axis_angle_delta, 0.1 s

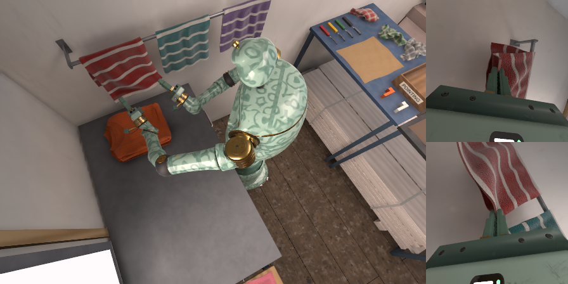R 536 -63 1096, 88 -18 45, -44 10 89, 3. L 682 90 1088, 78 -43 46, -40 22 89, 3. Base. Camera 86 520 1996, 10 -36 -93, -96 -29 1

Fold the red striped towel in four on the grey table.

right position: -0.5 -0.1 1.6; rotation: 0.08 0.42 0.90 6.7; gripper: 0.1
left position: -0.6 0.4 1.8; rotation: 0.46 0.84 -0.30 3.3; gripper: 0.0
base: 0.0 0.0 0.0
